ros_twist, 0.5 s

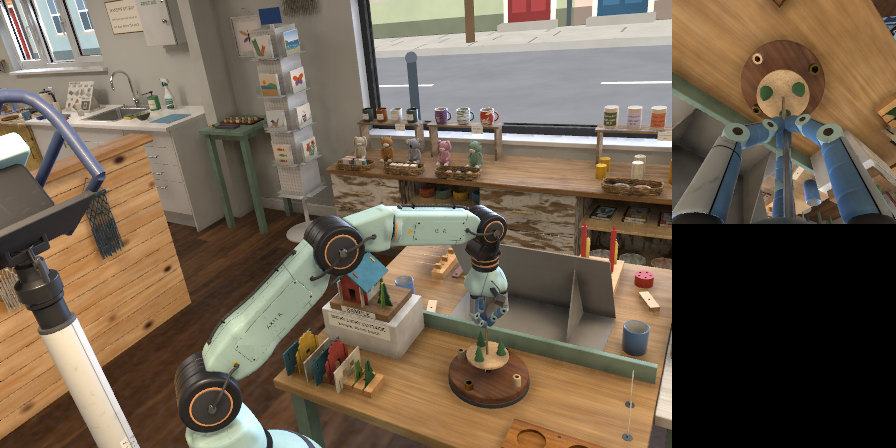R -387 -537 182, 1 1 -100, 98 17 1, 0, tips 0 -7 145, 7 4 146, -8 4 146. Base. Camera -784 503 987, 55 -72 -42, -83 -55 -14

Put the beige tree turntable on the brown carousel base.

twist: {linear: {x: -0.002, y: -0.001, z: -0.021}, angular: {x: 0.00, y: 0.00, z: 0.00}}
gripper: {position: 0.000}
thumb: {thumb_x: 0.000, thumb_y: 0.000, thumb_z: 0.000}
index: {index_x: 0.000, index_y: 0.000, index_z: 0.000}
middle: {middle_x: 0.002, middle_y: 0.001, middle_z: 0.000}
cmd_vel: {linear: {x: 0.000, y: 0.000}, angular: {z: 0.000}}
